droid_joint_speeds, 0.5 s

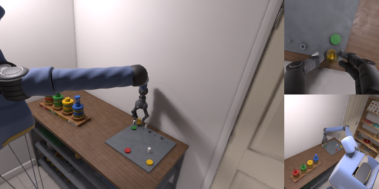R joints 99 49 -123 79 -65 11 32, 837 -518 93, -1 2 -100, 1 100 2, 46, tips 0 -35 177, 15 34 178, -15 33 178. Torso joints 800. Base. Camera -346 -1066 951, 82 38 -44, 46 -88 10

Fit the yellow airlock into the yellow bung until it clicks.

[-0.03, -0.01, 0.00, -0.01, 0.02, -0.01, 0.00, 0.85, 0.000, 0.025, 0.000, 0.000, -0.024, -0.001, 0.000, -0.024, 0.000, 0.000, 0.000, 0.000, 0.000]
